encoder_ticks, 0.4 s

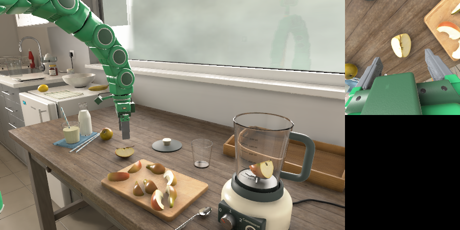R joints -39 13 -8 22 15 18 24, 489 450 111, -1 -1 -100, 26 -97 0, 94. Camera 648 -488 460, 3 96 -29, 100 -4 -2
1609,2197,1962,2299,2216,2248,2321,94

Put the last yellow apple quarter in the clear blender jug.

1603,2200,1963,2302,2220,2241,2320,94
